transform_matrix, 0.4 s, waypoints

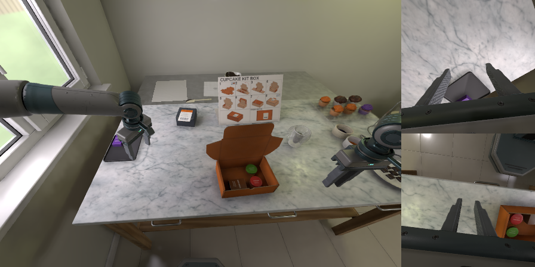R 406 -476 1062, -1 0 -100, -5 100 0, 30. L 568 275 1045, 9 18 -98, -89 46 0, 85. Base. Camera 137 -1 1577, 71 1 -70, 1 -100 0
right matrix: -0.999 -0.049 -0.006 0.406 -0.049 0.999 -0.002 -0.476 0.006 -0.001 -1.000 1.062; gripper: 0.030
left matrix: -0.451 -0.888 0.088 0.568 -0.870 0.460 0.177 0.275 -0.197 0.003 -0.980 1.045; gripper: 0.085
base: 0.000 0.000 0.000

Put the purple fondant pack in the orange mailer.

right matrix: -0.999 -0.049 -0.006 0.406 -0.049 0.999 -0.002 -0.475 0.006 -0.002 -1.000 1.062
left matrix: -0.154 -0.987 0.035 0.669 -0.967 0.158 0.202 0.397 -0.205 -0.003 -0.979 1.044
